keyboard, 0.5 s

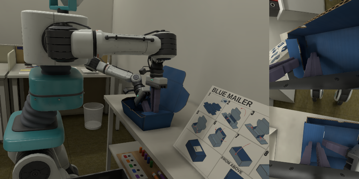R 129 361 959, 5 99 -10, -42 11 90, 16. L 115 426 984, 32 63 -71, -26 78 57, 0. Base. Camera 447, 2 27 96, 100 -8 0

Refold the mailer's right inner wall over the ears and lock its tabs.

-
